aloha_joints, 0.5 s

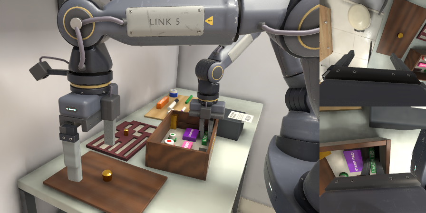R joints -25 34 3 108 -22 54 137, 386 -51 39, -7 -1 -100, -100 5 7, 14. L joints 4 36 -12 54 -13 86 -13, 562 379 177, 0 0 -100, 0 -100 0, 110. Torso joints 369. Base. Camera 361 717 416, 23 -91 -35, -96 -26 5
[0.069, 0.622, -0.207, 0.949, -0.220, 1.498, -0.227, 1.00, -0.436, 0.594, 0.049, 1.884, -0.391, 0.935, 2.389, 0.13, 0.369, 0.000, 0.000, 0.000]

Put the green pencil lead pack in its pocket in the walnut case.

[0.069, 0.622, -0.207, 0.949, -0.220, 1.498, -0.227, 1.00, -0.436, 0.593, 0.049, 1.886, -0.391, 0.936, 2.389, 0.27, 0.369, 0.000, 0.000, 0.000]
